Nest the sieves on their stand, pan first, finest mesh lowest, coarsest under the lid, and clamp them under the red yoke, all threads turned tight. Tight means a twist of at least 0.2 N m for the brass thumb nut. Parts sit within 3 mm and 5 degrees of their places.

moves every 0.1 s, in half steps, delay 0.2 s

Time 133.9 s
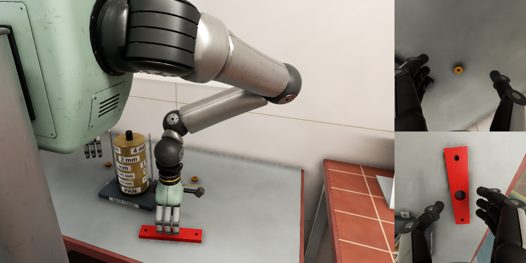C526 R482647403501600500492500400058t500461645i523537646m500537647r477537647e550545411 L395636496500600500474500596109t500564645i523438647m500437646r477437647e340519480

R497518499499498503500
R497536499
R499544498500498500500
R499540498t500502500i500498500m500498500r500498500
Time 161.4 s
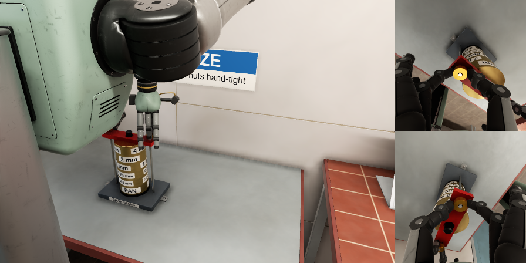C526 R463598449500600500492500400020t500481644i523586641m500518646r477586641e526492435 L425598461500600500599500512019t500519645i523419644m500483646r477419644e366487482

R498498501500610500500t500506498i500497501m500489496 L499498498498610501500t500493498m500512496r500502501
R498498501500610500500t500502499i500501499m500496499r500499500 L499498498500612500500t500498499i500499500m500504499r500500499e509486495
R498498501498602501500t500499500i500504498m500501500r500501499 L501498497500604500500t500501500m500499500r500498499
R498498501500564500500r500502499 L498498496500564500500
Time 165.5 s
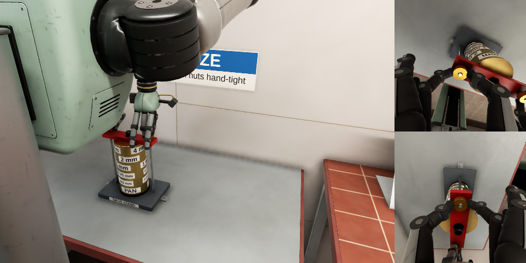C526 R462598449500600500461500408019t500481644i523582643m500518646r477585642e527494435 L425598461500600500598500480019t500519645i523418643m500482646r477419644e367486482

R499498498499612498500t500499500i500501499m500499500r500501499 L499498498500612500500t500499500i500498500m500500501r500499499e511488495
R499498498497562499500m500500499 L500498496500562500500t500501500m500499500
R501500497500474500500t500499500m500500499 L499498498500474500500
R501500497503410501500i500501500m500501500 L499500498502410499500t500501499i500501500m500500499r500499500
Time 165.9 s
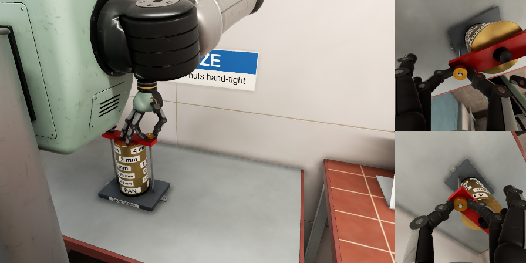C526 R462598449500600500407500464021t500480645i523581643m500519647r477584643e528497435 L425598461500600500554500416021t500520645i523417643m500481647r477419644e368484481

R499498498503390501500t500499500m500501500e493480499 L499500498502390499500t500501500i500500499m500499500e495512503
R499498498503390501500t500498500m500501500 L501498497500390500500t500502500i500500499m500498500
R500498496502386499500 L501498497500386500500t500502500
R499498498500388500500i500504498m500501500r500504498e491480500 L501500497502388499500i500496498r500497498e497512504
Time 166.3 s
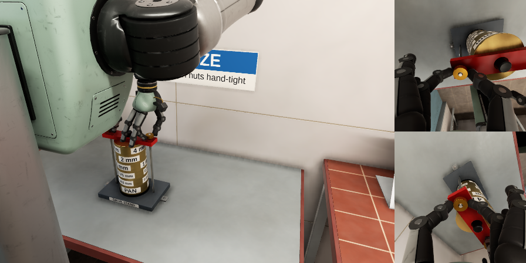C526 R462598449500600500446500416024t500479645i523583643m500521647r477585642e527493435 L425598461500600500593500463025t500522645i523418644m500480646r477418643e367486482

R499500498501388502500t500499500i500512493m500501500r500511493 L499500498502388499500i500489494m500499500r500488493
R499498498503388501500t500499500i500512492r500511493 L498498496500388500500i500487491r500487491
R501498497503388501500i500509493m500501500r500510493e490480498 L501498497500386500500i500488492r500488492e497512504
R500498496503390501500t500499500i500507494r500507494 L501498497502390499500i500490492r500492493
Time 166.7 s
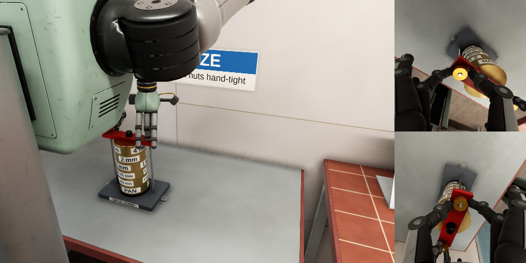C526 R462598449500600500526500404027t500477645i523591639m500522647r477591638e525489435 L425598461500600500589500545028t500524645i523411639m500478647r477410639e365489483

R500500496503388501500r500505496 L501498497502388499500i500493494r500491493
R501500497503386501500t500503500i500509492m500496500r500504496 L500500496500388500500t500497500m500503500e499514503
R499498498503388501500t500504500m500495500 L501498497500390500500t500495500m500505500
R501498497502388499500t500504500m500495500e487476497 L499498498500388500500i500496496m500505500
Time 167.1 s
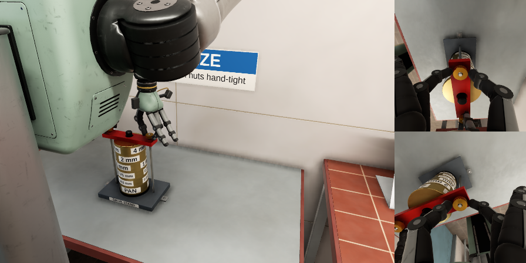C526 R462598449500600500589500455028t500476645i523596635m500522647r477599633e523485434 L425598461500600500526500596028t500524645i523402633m500478647r477401632e364492483

R499498498502388499500t500502500m500499500 L499498498500386500500t500501500m500505500e498512501
R499498498500438500500t500503499i500505496m500493498r500503497 L499498498500438500500t500497499m500506498r500501500
R501498497498528501500t500507497i500502499m500488495r500501499 L501500497500528500500t500493498i500499499m500511496r500505504
R501500497498590501500t500510496i500497502m500483493r500497502 L501500497500590500500t500489496i500502502m500516493r500506505e505490497
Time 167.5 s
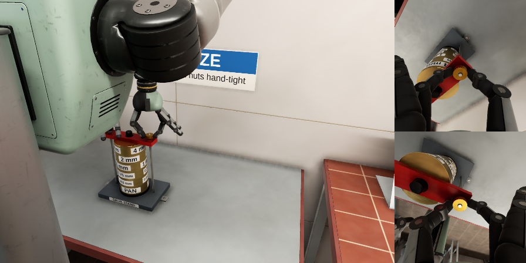C526 R462598449500600500594500533022t500479645i523598633m500519647r477598633e520481434 L425598461500600500449501586022t500521645i523402633m500482647r477398630e364494484

R501500497500610500500t500509497i500493505r500495504 L501498497500610500500i500505504r500506505
R501498497499612498500t500509497i500494505r500496503e508516503 L501498497500612500500t500490497i500505504m500516494r500506505
R499498498497612499500i500493505r500497502 L501498497500612500500i500505504r500507505
R499498498497614499500i500493504 L501498497500614500500r500507504
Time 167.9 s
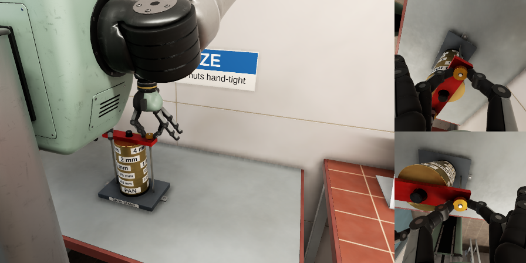C526 R462598449500600500596500471019t500480644i523594636m500517646r477592638e522485434 L425598461500600500510500599019t500520644i523406636m500483646r477404635e364492483

R501498497500612500500i500495503 L501498497500612500500i500503502r500507504e507486496
R501498497499612498500i500494503r500501499 L501498497500612500500r500507504
R501498497499612498500i500493504e505516502 L501498497500612500500r500507504
R499498498499612498500 L501498497500612500500i500502501r500507504
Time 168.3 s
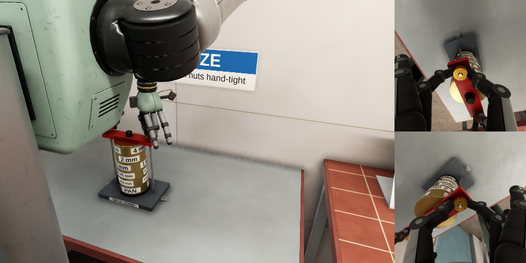C526 R462598449500600500532500405019t500481644i523587641m500517646r477587642e525490435 L425598461500600500587500550019t500519644i523410640m500483646r477413641e365489483

R501498497498612501500i500495502r500503498 L501498497500612500500r500507503e509488495
R501498497498612501500 L501498497501612502500i500502501
R501498497497612499500e505516502 L500498496501612502500i500503502
R499498498497614499500t500505499m500492498r500502499 L500498496498612501500t500495498i500501501m500508497r500499500
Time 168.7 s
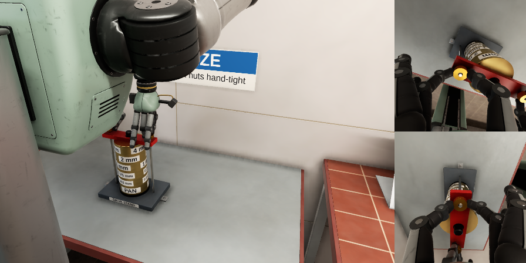C526 R462598449500600500461500408019t500481644i523580644m500517646r477585643e527494435 L425598462500600500598500480019t500519645i523413641m500483646r477421644e367486482

R501498497499612498500t500499500i500501500m500499500r500499500 L498498496498610501500t500501500i500499499m500501500r500498499
R501498497500562500500m500500499r500499500 Lm500499500r500498499
R501500497500472500500t500499500i500501500m500500499r500499500 L500498496500474500500t500501500i500499499e502500499
R499500498502410499500t500499500m500500499r500498501e494484501 L501500497500410500500t500501500
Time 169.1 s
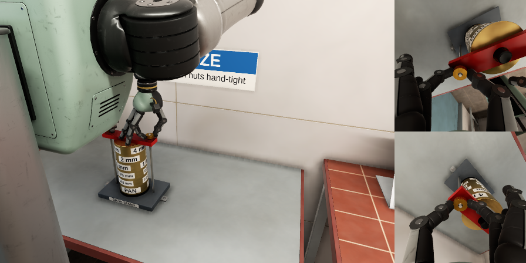C526 R462598449500600500407500464021t500480644i523580644m500519647r477584643e528497435 L425598461500600500554500416021t500521645i523414642m500482647r477421644e367485482

R499498498503392501500t500498500i500502499m500501500r500499501 L499500498502390499500m500500499
R499498498501388502500t500497500i500503499m500502500r500501500e496478497 L499498498502388499500t500503500m500498499
R500500496500388500500 L501498497502388499500
R499498498503388501500t500499500i500506497r500507496 L502498499500388500500i500499500m500498500r500498500e495508503
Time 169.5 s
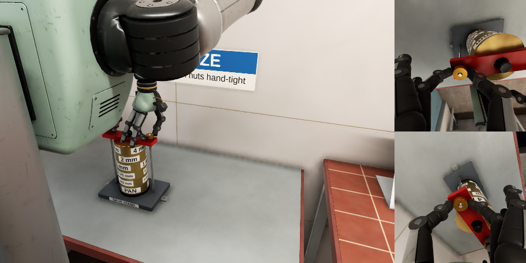C526 R462598449500600500446500416025t500478644i523581644m500521646r477583643e527494435 L425598461500600500593500463024t500522645i523413641m500480646r477420644e367487482

R501498497503388501500i500510494r500508494 L501500497500388500500i500492495r500488494
R501498497503388501500i500510493r500512491e492480497 L499498498502388499500i500490493r500484490
R501498497503388501500t500499500i500508494r500509493 L499498498502388499500i500490492r500484489
R498498496503388501500i500505496r500508494 L501498497502388499500i500492493r500489491e497510504
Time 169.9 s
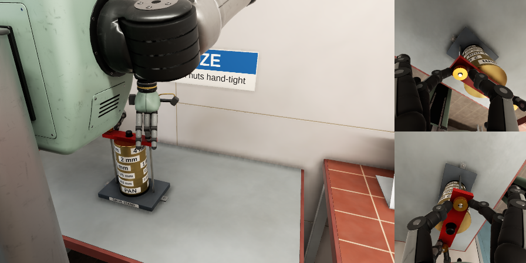C526 R463598449500600500536500407027t500477644i523592638m500522646r477589640e525489435 L425598461500600500584500554028t500524645i523406637m500478646r477410639e365489483

R498498496503388501500r500512490 L501500497500388500500i500496497r500493494
R499500498500388500500t500503500i500510491m500497500r500510492e487480500 L501500497500388500500t500497500i500495496m500502500r500496496
R501500497500388500500t500504500m500496500 L501498497500388500500t500495500m500504500r500497498
R501498497503388501500m500496500 L499498498502388499500e496508502
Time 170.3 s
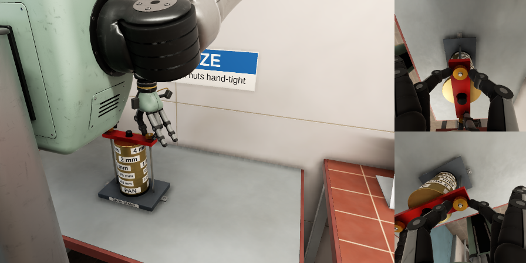C526 R462598449500600500589500455028t500476644i523594636m500522646r477597634e522485435 L425598461500600500527500596028t500524645i523401632m500478646r477400631e365492483

R498498496503388501500t500504500m500496500 L498498496502388499500t500496500m500504500
R498498496503412501500t500501500m500496499 L500498496500414500500t500498499m500504499r500501501
R501498497501458502500t500505498i500503498m500490496r500498502 L501498497500458500500t500495498i500501501m500510497r500503503
Rt500508497i500499501m500484494r500494505 Lt500490496i500504504m500514494r500506505
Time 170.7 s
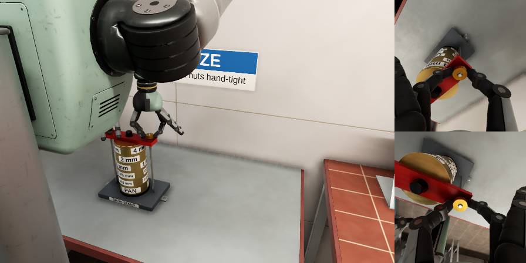C526 R462598449500600500592500539022t500480645i523598634m500520647r477602630e520481434 L425598461500600500444500583022t500521645i523399631m500481647r477397629e364494484

R499498498500500500500t500509497i500495503r500492507 Li500507506m500515494r500508506
Rt500510497i500493505m500485495r500493506 Lt500490497i500507506r500507505
Ri500494505r500494505 Lt500490497i500506505r500506505
R499498498500526500500i500493504r500494504e500500500 L501498497500526500500i500506504r500507504
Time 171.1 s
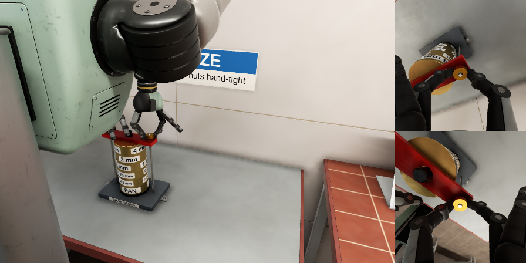C526 R462598449500600500590500544019t500481644i523595636m500517646r477596635e520481434 L425598461500600500439500579019t500520644i523404635m500483646r477404635e364494484

R499498498500570500500i500493504m500484494 L501498497500570500500m500515495r500507504
R501498497500600500500i500494504r500497502 L501498497500600500500i500503502r500504503e505486497
R501498497497610499500i500493504r500496503 L501498497498610501500i500504502
R501498497497612499500 L501498497498612501500
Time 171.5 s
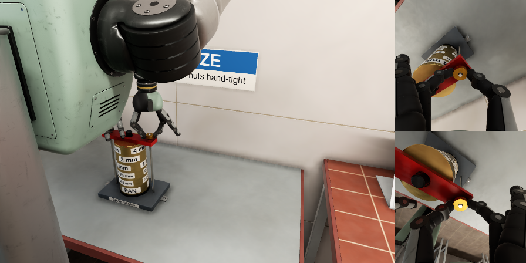C526 R462598449500600500600500502019t500481644i523586641m500518646r477589640e521483434 L425598461500600500479500598019t500519645i523411640m500483646r477415643e364493484

R501498497497612499500i500498501r500499501e512520501 L501500497500612500500e505490497
R501498497500612500500i500498501r500501499 L501498497500612500500i500504502
R501498497499614498500 L501498497500614500500i500505502
R501500497497612499500e508520503 L501500497500612500500e505490497
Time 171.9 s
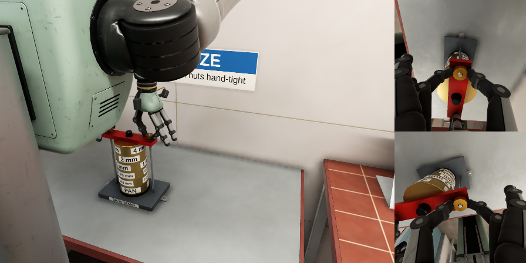C526 R462598449500600500575500434019t500481644i523582644m500518646r477587641e524488435 L425598461500600500550500587019t500519645i523415642m500483646r477412640e365490483

R501498497497612499500 L501498497500612500500i500504502
R501498497500612500500 L501498497500612500500
R501500497499614498500e510520502 L501500497500612500500e507488496
R501498497497612499500 L500498496500612500500
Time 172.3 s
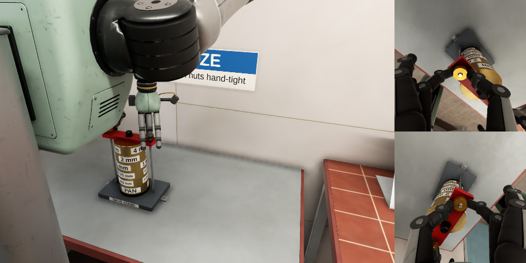C526 R462598449500600500502500400019t500481644i523580645m500518646r477584643e526492435 L425598461500600500598500521019t500519645i523420644m500483646r477411640e366488483

R501498497497612499500 L498498496500612500500
R501498497500612500500t500505498m500492497r500503499e509518500 L499500498501612502500t500495498m500508497
R501500497499612498500t500499500m500499500r500501500 L501498497501614502500t500499500m500501500
Rm500501500 L501498497500562500500t500501500m500499500
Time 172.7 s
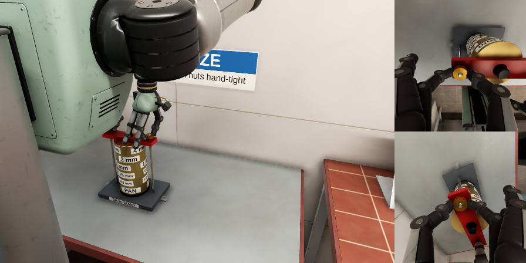C526 R462598449500600500427500432019t500481644i523580645m500518646r477584643e527496435 L425598461501600500581499442019t500519645i523421645m500483646r477411640e367485482

R501498497500474500500t500499500r500498501 L499500498500472500500e498502501
R499498498501410502500t500499500 L499500498500410500500t500501500m500500499
R499500498501390502500t500498500i500501499m500501500r500499500e495478498 L499498498500390500500t500501500m500499500
R499498498503388501500t500497500i500504498m500502500r500502499 L501498497502388499500t500503500m500498500
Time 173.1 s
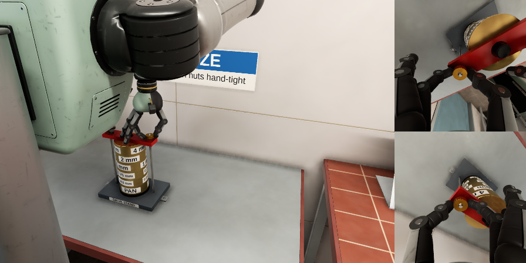C526 R462598449500600500416500445023t500480645i523580645m500520647r477584643e527496435 L425598461500600500570500429023t500521645i523421645m500481646r477411640e368486482

R500498496503386501500t500497500m500502499r500502499 L501498497502388499500m500498500e499510503
R498498496503386501500t500498500i500506497r500504498 L499500498502388499500i500495498r500497498
R501498497503388501500i500512493m500501500r500511492 L501498497502388499500i500486492r500494495
R499498498503388501500i500512492r500513491e490480498 L501498497500388500500i500486492r500491493e495512503
